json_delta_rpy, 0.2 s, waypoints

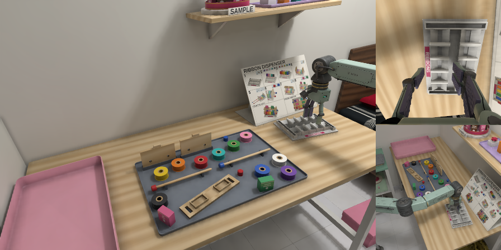R 877 -147 83, -1 0 -100, 100 -8 -1, 63. Base. Camera 103 673 668, 83 -23 -51, -31 -95 -7

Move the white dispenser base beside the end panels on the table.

{"arm": {"position": {"x": 2.4, "y": -0.6, "z": -3.7}, "rotation": {"roll": 0.0, "pitch": -0.5, "yaw": -0.3}}}
